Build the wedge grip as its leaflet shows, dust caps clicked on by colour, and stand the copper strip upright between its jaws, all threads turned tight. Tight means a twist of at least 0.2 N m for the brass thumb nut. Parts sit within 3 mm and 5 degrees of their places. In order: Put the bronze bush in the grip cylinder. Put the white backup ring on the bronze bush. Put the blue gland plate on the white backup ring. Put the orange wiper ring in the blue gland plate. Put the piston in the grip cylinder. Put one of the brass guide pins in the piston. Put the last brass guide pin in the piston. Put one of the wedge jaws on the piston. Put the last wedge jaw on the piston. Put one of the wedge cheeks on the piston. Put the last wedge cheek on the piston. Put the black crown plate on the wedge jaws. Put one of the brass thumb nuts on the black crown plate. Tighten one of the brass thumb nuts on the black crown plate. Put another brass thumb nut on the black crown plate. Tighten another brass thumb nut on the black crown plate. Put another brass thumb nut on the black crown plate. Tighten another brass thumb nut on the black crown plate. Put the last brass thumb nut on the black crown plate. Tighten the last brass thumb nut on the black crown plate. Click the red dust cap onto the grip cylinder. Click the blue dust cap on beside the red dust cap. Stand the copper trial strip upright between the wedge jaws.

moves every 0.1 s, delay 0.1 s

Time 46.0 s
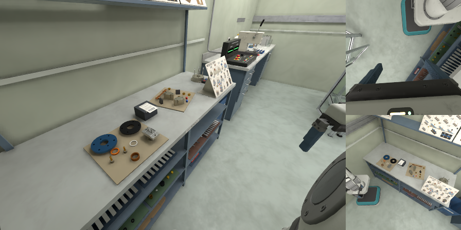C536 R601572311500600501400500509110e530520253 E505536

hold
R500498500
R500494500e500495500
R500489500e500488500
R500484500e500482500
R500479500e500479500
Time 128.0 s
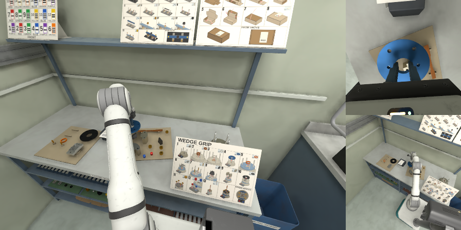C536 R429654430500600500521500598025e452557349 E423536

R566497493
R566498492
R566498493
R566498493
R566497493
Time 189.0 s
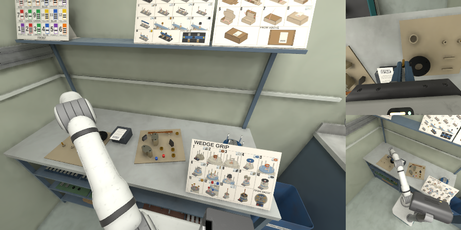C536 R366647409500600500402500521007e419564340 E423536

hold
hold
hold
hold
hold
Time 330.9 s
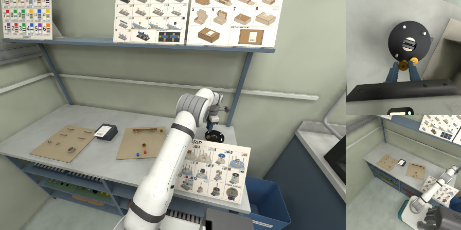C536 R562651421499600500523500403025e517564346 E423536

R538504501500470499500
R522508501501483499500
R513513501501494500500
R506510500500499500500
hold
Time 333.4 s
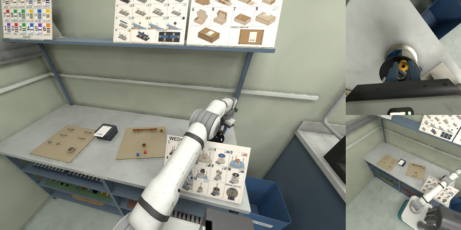C536 R581659422500600500562500422025e528580349 E423536

hold
hold
R500502500
R500504500
R500505500
R500504500500502500500
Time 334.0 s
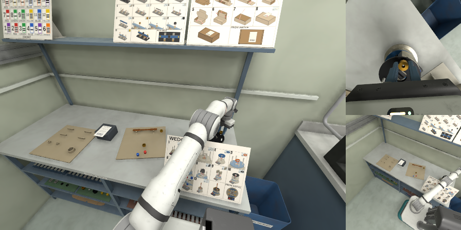C536 R581660422500600500562500422025e528581349 E423536

R500503500500510500500
R499502500500521500500
R499502500500536500500
R500502500500549500500
R500502500500555500500
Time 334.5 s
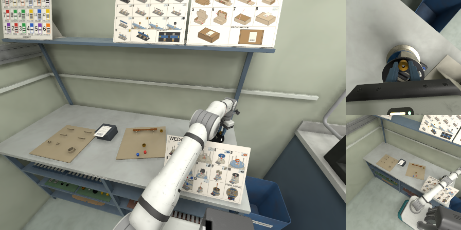C536 R581661422500600500537500407025e528581349 E423536

R500502500500557499500
R500502500500557499500
R500502500500557500500
R500502499500557500500
R499502499500557500500
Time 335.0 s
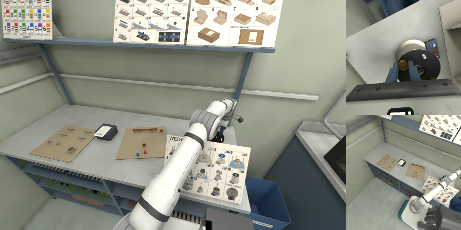C536 R581661422500600500441500419025e528581349 E423536

R499502499500556500500
R499502499500556500500
R499502499499557500500
R499502499499557500500
R499502499500557500500
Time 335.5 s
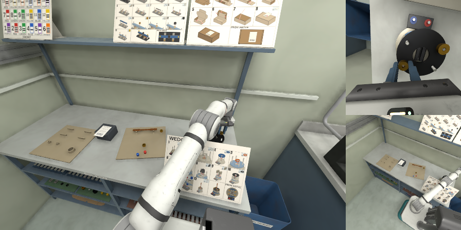C536 R581661422500600500400500508025e528581349 E423536

R499501499500557500500
R499501499499557500500
R499501499499557500500
R499501499500556500500
R499501499500556500500
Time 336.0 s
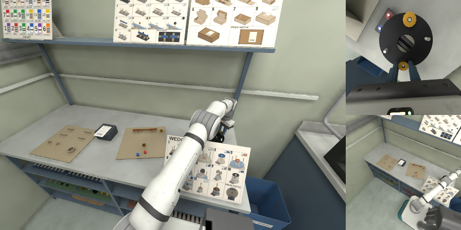C536 R581661422500600500455500589025e528581349 E423536

R498501500500556500500
R498501500500557500500
R498501500500557500500
R499501500500556500500
R499501500500556500500
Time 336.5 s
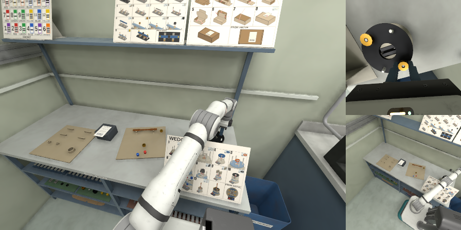C536 R581661422500600500552500585025e528581349 E423536

R499501500500556500500
R499501500500556500500
R499501500500554500500
R499501500499544500500
R499501500499531500510
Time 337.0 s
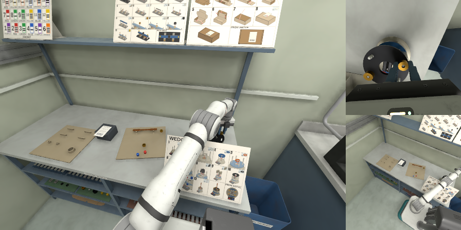C536 R581661422500600501600500502025e528581349 E423536

R499501500500516500506
R499501500500503500500
R500500500500490500500
R500499500500478500500
R500499500500464500500
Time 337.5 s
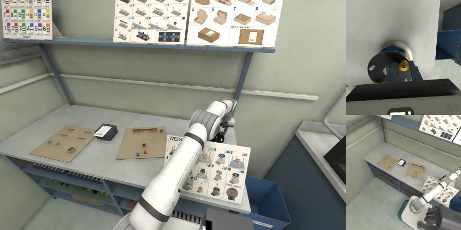C536 R581661422500600500598500479031e528581349 E423536

R500499500500452500500
R500500500500447500500
R500500500500446500500
R500500500500446500500
R500500500500445501500
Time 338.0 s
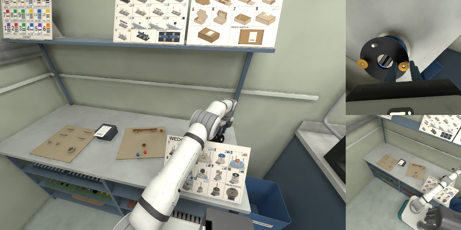C536 R581661422500600500582500557031e528581349 E423536

R500500500500445501500
R500500500500446500500
R499500500500446500500
R499499500500446500500
R500500500500446501500
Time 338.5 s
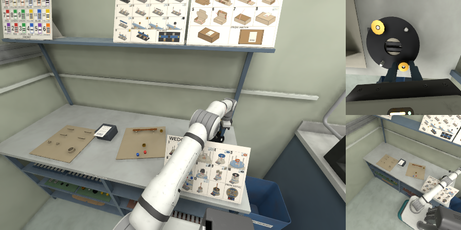C536 R581661422500600500497500600031e528581349 E423536

R500500500500446501500
R500500500500445500500
R500499500500445500500
R500499500500446500500
R500500500500446500500
